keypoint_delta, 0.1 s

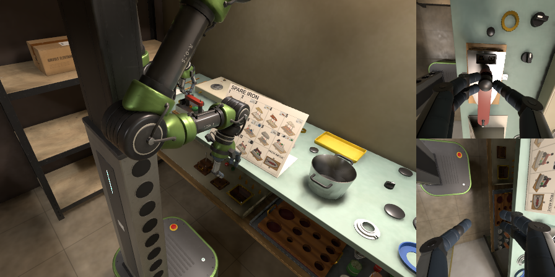R 96 611 668, 22 95 22, 67 -31 67, 49, tips 0 -34 146, 12 32 147, -12 32 147. L -89 628 1322, 0 100 0, 76 0 65, 20, tips 0 21 145, 12 -17 147, -12 -17 147. Base. Camera 775, 3 59 81, 100 -4 0

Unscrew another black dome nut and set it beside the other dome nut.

R500500500497502498503499504t500500500i500500500m500500500 L501500500514500479486500520t500500500i500499500m500499500 B500500500
